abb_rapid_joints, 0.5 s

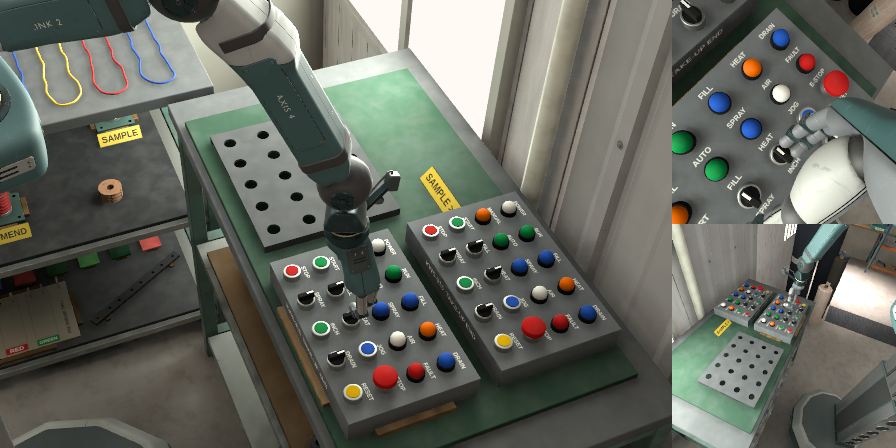R joints 40 65 89 22 65, 489 -306 145, 19 55 -81, -17 -80 -58, 79, tips 15 0 125, 21 94 126, 4 94 125. Torso joints 939. Camera -113 -1072 1276, 41 56 -72, 82 -58 2
MoveAbsJ [39.5,64.9,89.4,22.0,64.7], vmax, fine, tool0;
g_MoveTo 79.4;
Set_thumb [14.9,-0.2,124.8];
Set_index [21.2,94.1,125.7];
Set_middle [4.0,94.3,125.3];
Set_torso [938.6];

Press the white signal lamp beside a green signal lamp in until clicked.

MoveAbsJ [33.5,64.4,100.5,-10.6,36.2], vmax, fine, tool0;
Set_thumb [14.8,-0.2,124.8];
Set_index [21.1,94.5,125.5];
